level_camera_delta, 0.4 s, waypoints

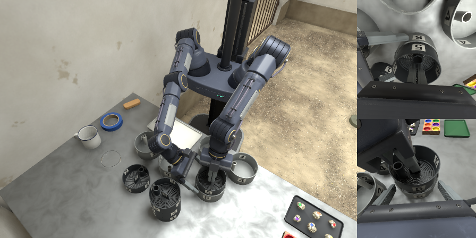R 79 810 402, 70 65 -31, -40 0 -91, 107. L 120 779 385, -9 96 -28, 95 0 -30, 2. Camera 871, -1 75 66, 100 1 0

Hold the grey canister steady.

R501500500500501500499 L500510501500500501498
